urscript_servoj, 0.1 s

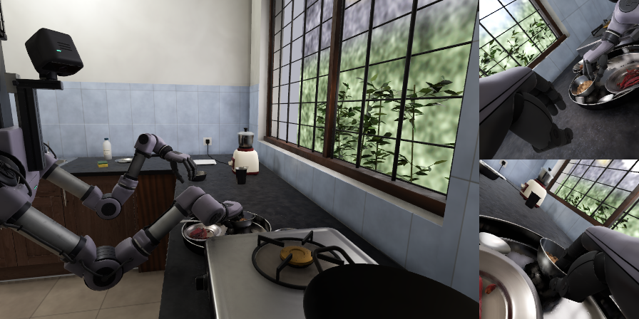R joints 35 -1 92 36 -71 -31, 683 -142 31, 38 30 -88, 69 54 48, 0, tips 14 39 124, 21 53 126, 5 53 124, -11 40 62, -27 38 56. L joints 42 -5 111 36 -103 -21, 594 112 153, 25 -28 -93, -62 69 -38, 29, tips 15 -25 124, 22 -69 125, 5 -69 125, -13 -69 121, -33 -70 110. Torso joints 304. Base. Camera 274 -980 454, 46 87 -19, 88 -47 1
servoj([0.6029, -0.0144, 1.6142, 0.6217, -1.2410, -0.5474]) # right
rq_move(255) # right
set_thumb([0.014, 0.039, 0.124]) # right
set_index([0.021, 0.053, 0.126]) # right
set_middle([0.005, 0.053, 0.124]) # right
set_ring([-0.011, 0.040, 0.062]) # right
set_little([-0.027, 0.038, 0.056]) # right
servoj([0.7327, -0.0841, 1.9458, 0.6315, -1.7972, -0.3731]) # left
rq_move(178) # left
set_thumb([0.015, -0.025, 0.124]) # left
set_index([0.022, -0.069, 0.125]) # left
set_middle([0.005, -0.069, 0.125]) # left
set_ring([-0.013, -0.069, 0.121]) # left
set_little([-0.033, -0.070, 0.110]) # left
set_torso([0.304])
set_base([0.000, 0.000, 0.0000])

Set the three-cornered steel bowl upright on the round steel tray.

servoj([0.6094, -0.0146, 1.6197, 0.6193, -1.2502, -0.5408]) # right
set_thumb([0.019, 0.065, 0.112]) # right
set_index([0.020, 0.037, 0.119]) # right
set_middle([0.005, 0.042, 0.118]) # right
set_ring([-0.011, 0.040, 0.060]) # right
set_little([-0.027, 0.038, 0.054]) # right
set_index([0.023, -0.070, 0.125]) # left
set_middle([0.005, -0.070, 0.125]) # left
set_ring([-0.013, -0.070, 0.121]) # left
set_little([-0.033, -0.070, 0.109]) # left
set_base([0.000, 0.000, -0.0001])
